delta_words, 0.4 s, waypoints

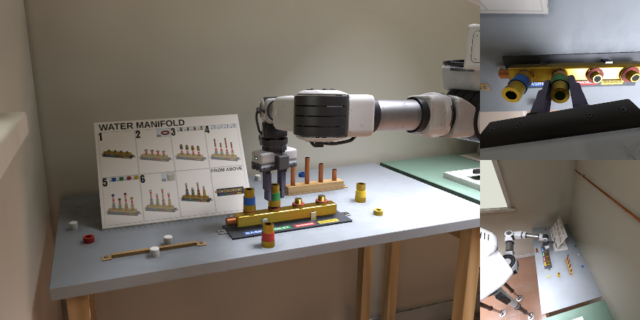R 84 386 1167, 0 100 0, 87 0 50, 30. Base. Camera 1292, 0 24 97, 100 2 0

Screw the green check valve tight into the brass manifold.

R up 1 cw 1 open 15 B500500500
